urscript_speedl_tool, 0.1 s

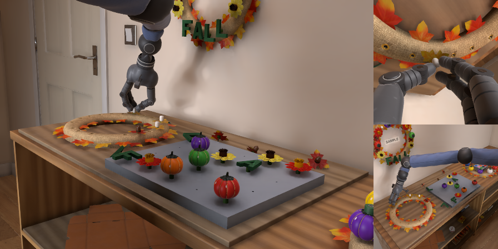R -180 295 1460, -23 88 41, -95 -30 12, 1, tips 0 -11 175, 15 14 178, -15 10 177. Camera 372, 1 24 97, 100 -3 0

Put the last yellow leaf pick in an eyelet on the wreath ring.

speedl(in_tool([-0.002, 0.000, 0.005, 0.00, 0.00, 0.00]), a=5)
rq_move(255)
set_thumb([0.000, 0.024, -0.012])
set_index([0.000, 0.000, 0.000])
set_middle([0.000, 0.000, 0.000])
